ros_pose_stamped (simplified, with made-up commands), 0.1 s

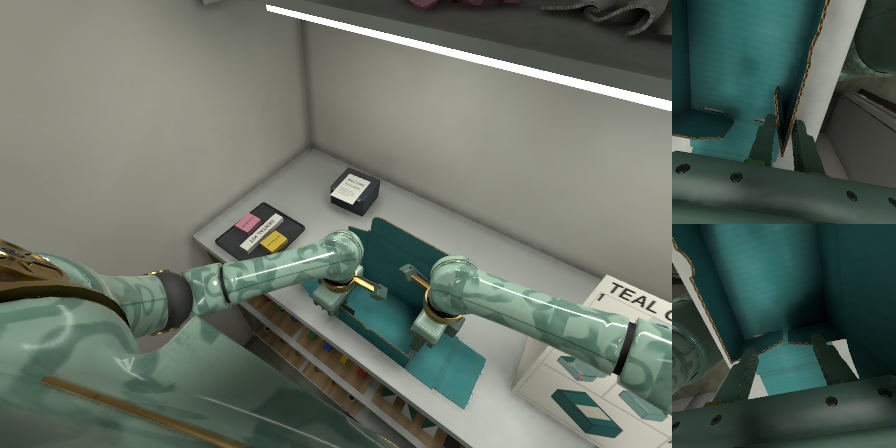R 383 -6 922, 0 2 -100, 99 -16 0, 63. L 350 184 903, 0 0 -100, -99 14 0, 20. Base. Camera 86 39 1550, 56 32 -76, 50 -87 0
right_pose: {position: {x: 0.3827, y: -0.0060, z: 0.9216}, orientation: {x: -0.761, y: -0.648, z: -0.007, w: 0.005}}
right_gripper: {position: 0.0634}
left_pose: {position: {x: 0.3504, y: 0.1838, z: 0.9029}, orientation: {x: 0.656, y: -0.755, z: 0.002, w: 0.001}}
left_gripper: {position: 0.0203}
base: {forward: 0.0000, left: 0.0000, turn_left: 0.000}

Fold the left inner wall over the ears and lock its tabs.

right_pose: {position: {x: 0.3845, y: -0.0081, z: 0.9123}, orientation: {x: -0.762, y: -0.647, z: -0.004, w: 0.006}}
right_gripper: {position: 0.0642}
left_pose: {position: {x: 0.3485, y: 0.1791, z: 0.9020}, orientation: {x: 0.656, y: -0.755, z: 0.001, w: 0.001}}
left_gripper: {position: 0.0002}
base: {forward: 0.0001, left: -0.0001, turn_left: 0.000}
